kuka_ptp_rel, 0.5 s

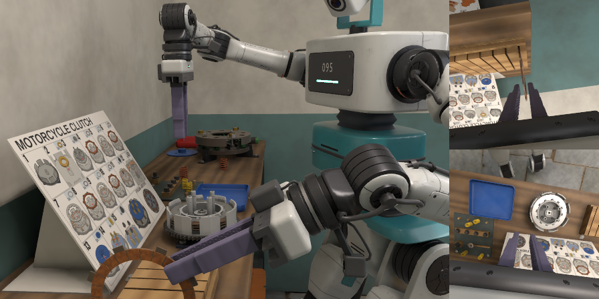R joints 106 20 -89 82 -76 99 -95, 488 -71 1040, 0 0 -100, 38 93 0, 26. L joints 4 49 14 100 77 -53 -28, 580 413 947, 82 -34 -46, 38 92 0, 20. Torso joints 343. Base. Camera 657 900 1196, -27 -94 -20, -96 28 -2

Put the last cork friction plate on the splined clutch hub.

L: PTP_REL {A1 0.05, A2 0.02, A3 0.02, A4 -0.10, A5 0.10, A6 -0.04, A7 -0.09}
L: GRIP(0.0)
